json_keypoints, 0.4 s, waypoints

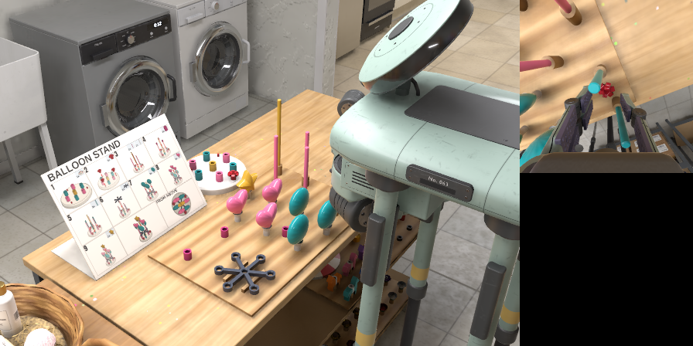R 414 -268 89, 0 0 -100, -44 -90 0, 46. Base. Camera -307 1050 1068, 52 -66 -54, -79 -62 -1
{"arm": {"points": [413.7, -268.3, 209.1, 428.2, -237.9, 89.2, 399.3, -297.6, 89.0]}, "base": [0.0, 0.0, 0.000]}

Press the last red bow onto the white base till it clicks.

{"arm": {"points": [413.3, -267.3, 190.7, 427.8, -237.4, 70.7, 398.9, -297.2, 70.6]}}
